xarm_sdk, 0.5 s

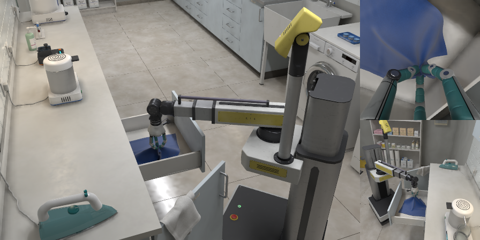R 621 167 734, 0 0 -100, -70 72 0, 7, tips 0 -10 147, 11 6 146, -11 6 147. Camera -251 1560 1963, 39 -74 -55, -90 -44 -3
arm.set_servo_cartesian([620.8, 166.9, 734.2, -179.9, 0.0, -135.8])
arm.set_gripper_position(41)
arm.move_thumb(0.0, -9.5, 146.6)
arm.move_index(10.6, 6.2, 146.2)
arm.move_middle(-10.9, 6.1, 146.7)

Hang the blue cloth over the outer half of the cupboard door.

arm.set_servo_cartesian([620.9, 167.0, 792.0, -179.9, 0.0, -135.8])
arm.set_gripper_position(0)
arm.move_thumb(0.0, -0.7, 142.3)
arm.move_index(1.2, 0.1, 140.8)
arm.move_middle(-0.8, 0.4, 141.6)
